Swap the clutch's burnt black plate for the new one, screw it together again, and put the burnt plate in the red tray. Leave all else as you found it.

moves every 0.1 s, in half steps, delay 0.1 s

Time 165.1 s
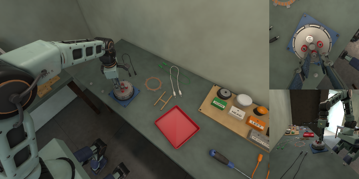C557 R462645353500600500508500400021e435535280

hold
hold
hold
hold
R500500500500488500500
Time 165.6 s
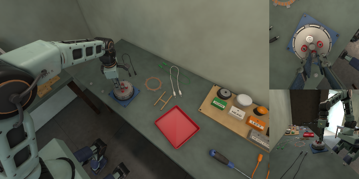C557 R462645352500600499508499400017e435535280

R500500500502478499500
R500496500503480501500
R500490500501488502500
R500488500
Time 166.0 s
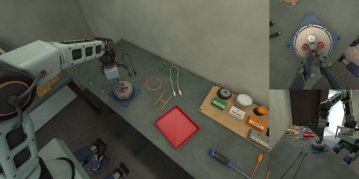C557 R462644352500600501520501402017e436535279

R498490501
hold
R500498500
hold
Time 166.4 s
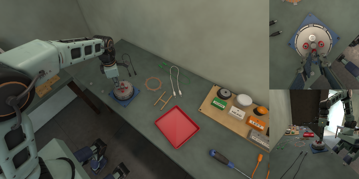C557 R462642353500600500522500402017e435535278

hold
R502488499
R504476492
R518468470
R537468445
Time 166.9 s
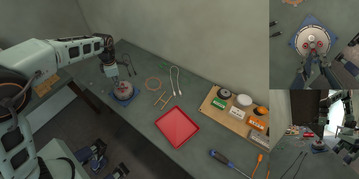C557 R463639351500600500521500402017e435534277

R553476419
R563488405
R567498400
R568500399
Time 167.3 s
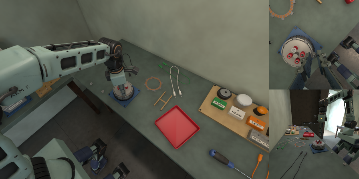C557 R475635333500600501521501402017e433529266

R568500399
R567502397
R565514401
R561530406
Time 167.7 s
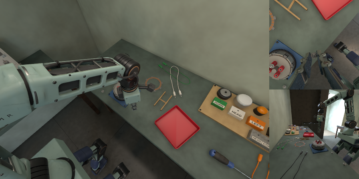C557 R489635311500600501521501402017e432526257

R551564426
R535590449
R519592472e549522507
R508578487
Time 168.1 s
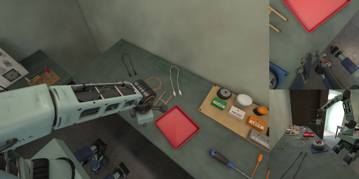C557 R498650296499600500521500402017e439528255

R501554497
R500534500
R500520500
R500516500
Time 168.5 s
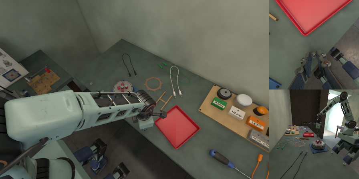C557 R499660295500600500522500402017e446532257

hold
hold
R500500500
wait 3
R500500500500500500511
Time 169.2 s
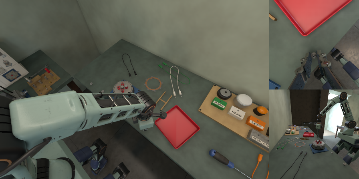C557 R499662295500600500521500402017e447532258

hold
hold
hold
hold
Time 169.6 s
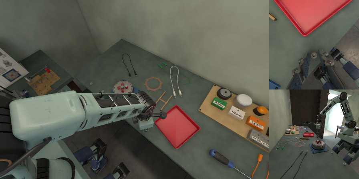C557 R499662295500600500521500402028e447532258

hold
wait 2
R500490500
R498472501
R498442504
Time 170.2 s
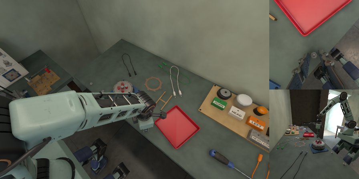C557 R499661295500600500521500402028e446532257

R495420511
R483422539500502500500
R469436571500504500500
R458464597498506501500
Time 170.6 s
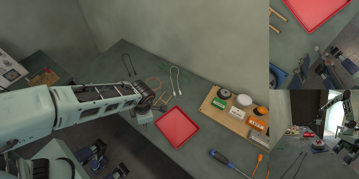C557 R497646299501600500521500402028e438528255

R451482612498508501500
R448494619500510500500
R448494619502508499500
R449494616500508500500
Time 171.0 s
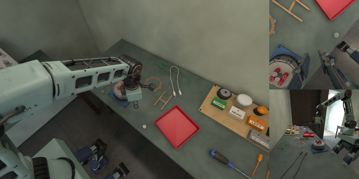C557 R488641322500600500515499401028e437529264

R449494613501508502500
R454496605503508501500
R463500584502506499500
R479512551
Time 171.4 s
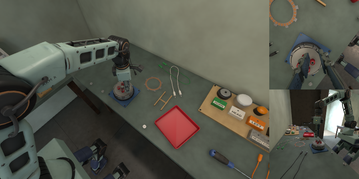C557 R477639346500600499509499400028e438535276

R490526521
R498528504
R500522500
R502512499e510504498
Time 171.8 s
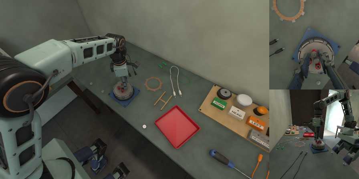C557 R474643354501600500508500400028e439538282

hold
hold
R500500500
R500500500
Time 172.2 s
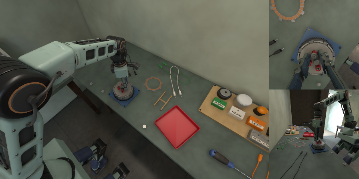C557 R474645353500600500508500400028e440539282

R500498500
R500496500501502502500
hold
R502498499
hold
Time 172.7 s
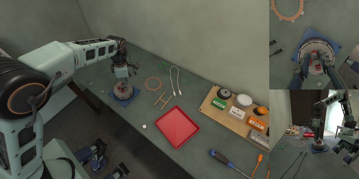C557 R475644353500600501507501400028e440538281

hold
R500500500500500500472
hold
hold
hold
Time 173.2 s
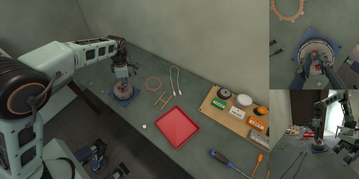C557 R475644353500600501507501400018e440538281

hold
hold
R500500500500486500500
R500500500500476500500
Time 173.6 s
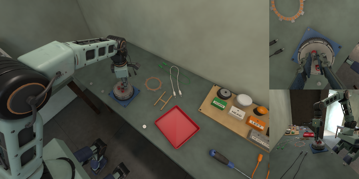C557 R475644353500600501507501400017e440538281

R500496500500480500500
R500490500499488498500
R500488500
R500490500
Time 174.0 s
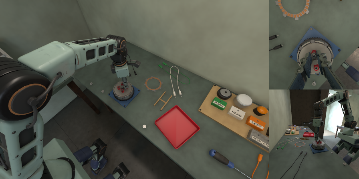C557 R475643353500600500521500402017e441538280

R500494500
hold
hold
hold
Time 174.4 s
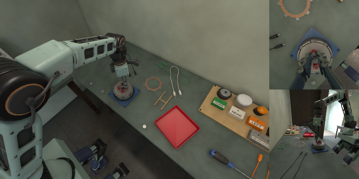C557 R475642353501600500521500402017e440538280

R497488502
R487476506
R461472517
R434474531
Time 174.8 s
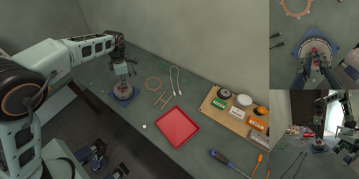C557 R473639354500600500521500402017e439537280

R409478544
R394486551498500501500
R387492554
R387498554
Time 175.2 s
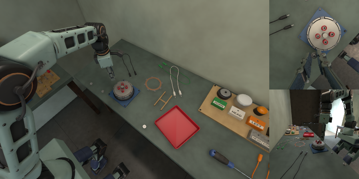C557 R452635364500600499521499402017e433536283

R390502552
R388510553
R390522552
R396536550
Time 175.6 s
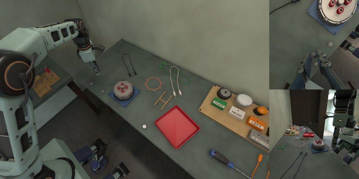C557 R428636376500600499521499402017e425540292

R409558544e475536549
R425576535e481540547
R451582524e487536538
R476574512e495528528
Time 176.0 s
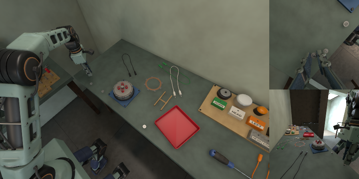C557 R409649386500600499521499402017e419548304

R492556503
R498534501
R500520500
R502516499
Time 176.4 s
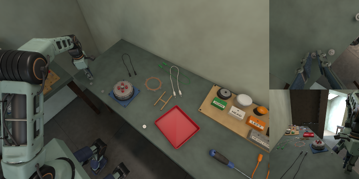C557 R408660387500600500521500402017e418553308

hold
hold
R500504500500500500511
hold
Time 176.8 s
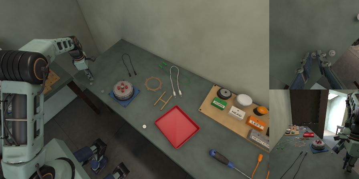C557 R408661387500600500521500402017e418553309

hold
hold
hold
hold
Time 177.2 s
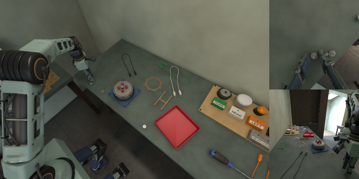C557 R408662387500600500521500402029e418553309

hold
hold
R500488500
R500472500
R502444499
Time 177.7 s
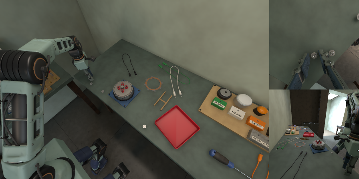C557 R408660387500600500521500402029e418553308

R509424496500500500540
R533420482499502503540
R559432466499504506540
R586462452498506508540
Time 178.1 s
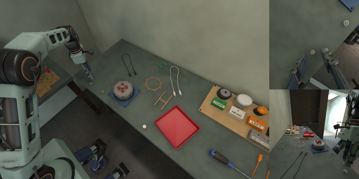C557 R412645384499600500520501402049e419547303

R600488445498508511540
R608500442496508512540
R610500441498508511540e558488457
R609500439498506511540
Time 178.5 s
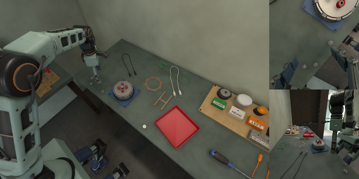C557 R434642371491600500515501401105e429541292

R607500440497506509500
R607500440497508509500
R602504444497508509500
R577526456497506509500
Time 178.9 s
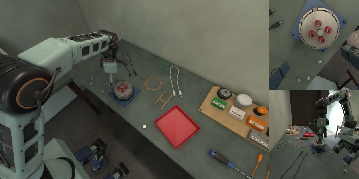C557 R457642358483599499509501400138e440539284

R551550472
R525550487
R505532497
R498516501
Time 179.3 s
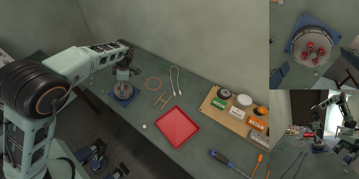C557 R467650352479598499507500400138e447543283

hold
hold
hold
R500506500
R500514500
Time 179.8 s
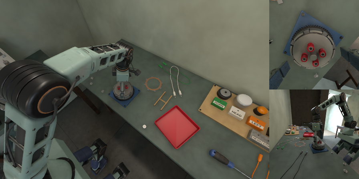C557 R467652353480598499507500400138e447544283

R500518500
R500516500
R500510500
hold
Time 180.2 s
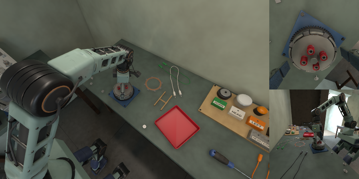C557 R466655353480598498508500400138e448545284

hold
R500500500500500500485
hold
hold
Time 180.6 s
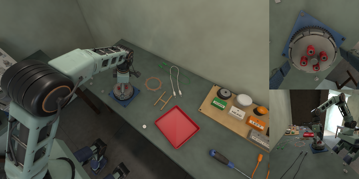C557 R466655353480598498508500400131e448545284

hold
hold
R500500500500500500493
R500500500500500500504
hold
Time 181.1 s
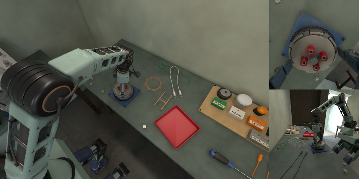C557 R466655353480598498508500400127e448545284

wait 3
R500494500
R500484500
R500476500
R500472500
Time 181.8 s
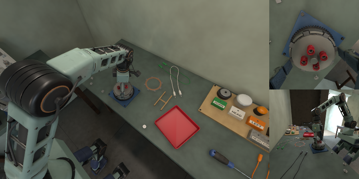C557 R466653353480598498508500400127e448544284

R500470500
R500472500
R497476502
R490480510
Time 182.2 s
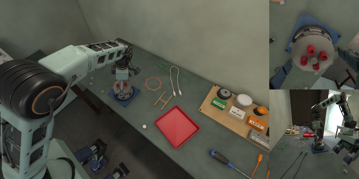C557 R467647353480598499507500400127e446542282

R469484526
R449490543
R432496557
R422500566e483518539
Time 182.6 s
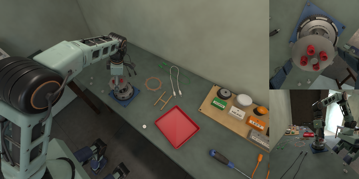C557 R459645359480598498507500400127e444542285

R415502571
R419506569
R424520565
R434540556
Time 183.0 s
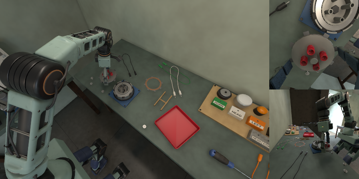C557 R441646375480598498508499400127e439547295

R454566539
R474580523
R491572508
R498554501
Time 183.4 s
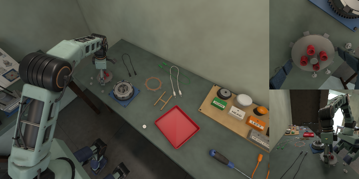C557 R432661383479598498508500400127e436555304

R500534500
R500520500
R500510500
hold
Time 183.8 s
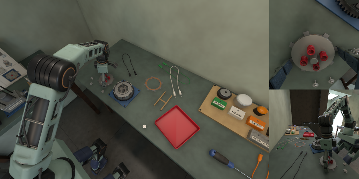C557 R432667383479598499508501400127e437559307

hold
R500500500500500500500
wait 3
R500500500500500500511
hold
hold
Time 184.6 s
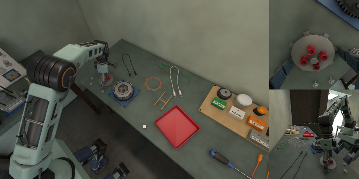C557 R432668383480598499508501400130e437559307

hold
hold
hold
R500490500
R502478499498500501500
